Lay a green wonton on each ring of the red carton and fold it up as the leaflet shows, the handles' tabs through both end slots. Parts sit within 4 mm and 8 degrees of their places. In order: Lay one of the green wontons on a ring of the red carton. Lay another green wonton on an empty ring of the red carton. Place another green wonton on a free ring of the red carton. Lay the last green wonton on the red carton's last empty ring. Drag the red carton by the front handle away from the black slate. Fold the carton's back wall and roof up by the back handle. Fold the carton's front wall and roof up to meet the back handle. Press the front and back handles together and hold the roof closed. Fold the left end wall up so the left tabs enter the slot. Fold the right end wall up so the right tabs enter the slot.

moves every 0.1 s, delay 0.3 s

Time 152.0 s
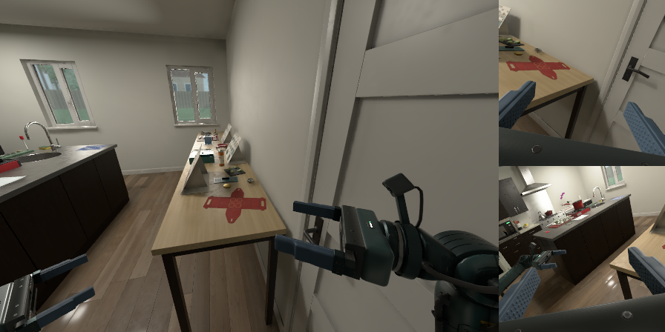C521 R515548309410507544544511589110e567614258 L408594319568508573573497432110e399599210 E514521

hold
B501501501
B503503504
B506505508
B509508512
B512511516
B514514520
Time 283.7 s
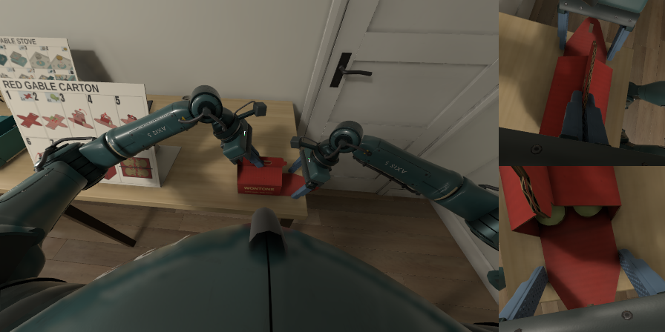C550 R534614325462593501505500600089e612571276 L508593327555584496492500400003e410567305 E505550

R485480501
R482484501
R484490501500500500511
R492496500
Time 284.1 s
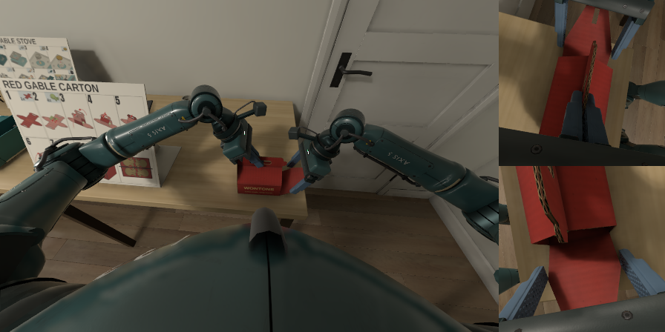C550 R530605326462593501505500600089e610568280 L508593327555584496492500400003e410567305 E505550

hold
hold
hold
hold
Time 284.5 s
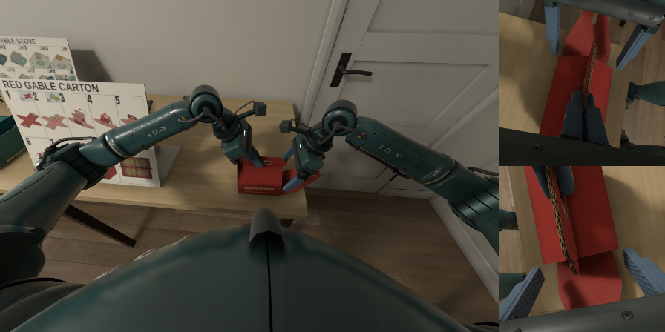C550 R526602326463593501505500600100e607568283 L508593327555584496492500400003e410567305 E505550

R518500500500500498496
R536500499500500496500
R541501499500500496496
R537503498500500495500
R534503498500500496496
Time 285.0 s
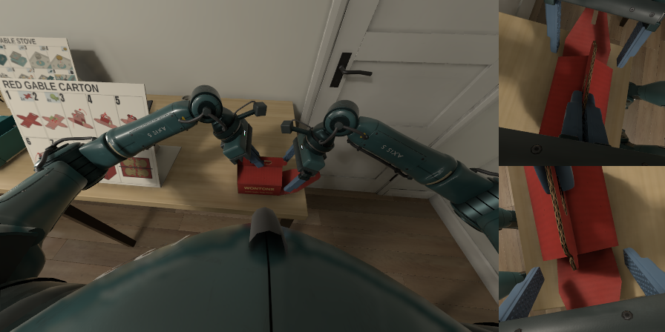C550 R531602326465594502505500600096e611566279 L509593327555584496492500400003e410567305 E505550

R533502498500500498500
R531501499500500499496
R528500499
R517500499500500500496
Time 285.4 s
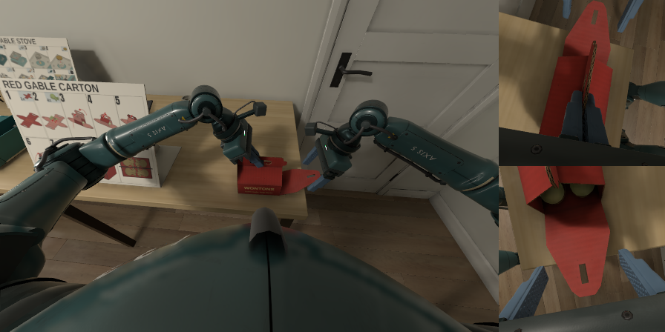C550 R547603325470595502505500600088e619563271 L508593327555584496492500400003e410567305 E505550

hold
R500500501500500500496
hold
R500500500500500499496
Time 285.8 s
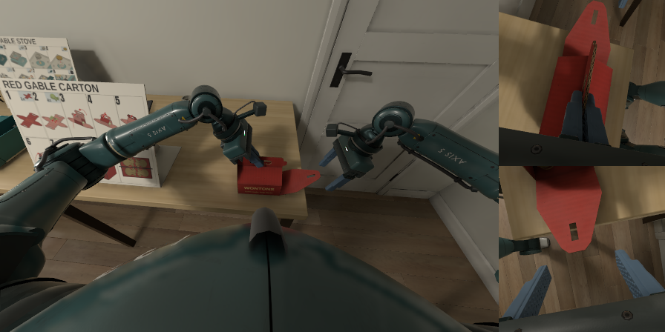C550 R557604325470595502505500600080e622561267 L508593327555584496492500400003e410567305 E505550

hold
R500500500500500500496
hold
R500500500500500500496
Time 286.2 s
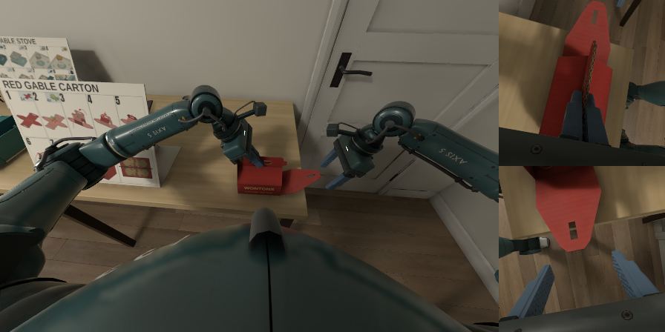C550 R557604325471596502505500600072e622561267 L508593327555584496492500400003e410567305 E505550

hold
R500500500500500500496
hold
R500500500500500500496
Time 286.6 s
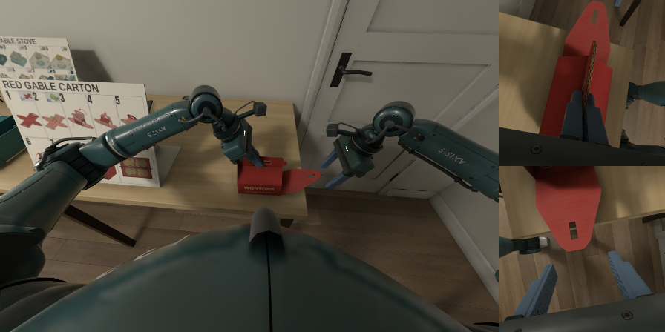C550 R557604325471596502505500600064e622561267 L508593327555584496492500400003e410567305 E505550

hold
R500500500500500500496
hold
R500500500500500500496
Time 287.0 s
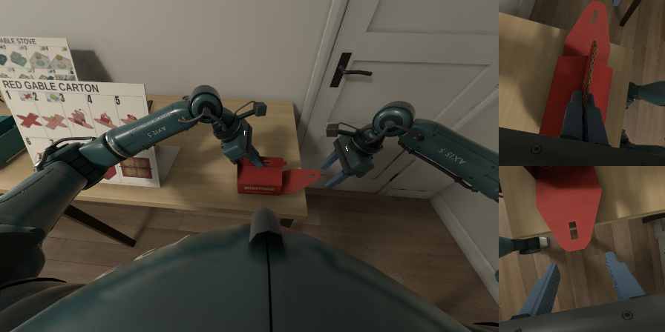C550 R557603325471596502505500600056e622561267 L508593327555584496492500400003e410567305 E505550

hold
R500500500500500500496
hold
R500500500500500500496
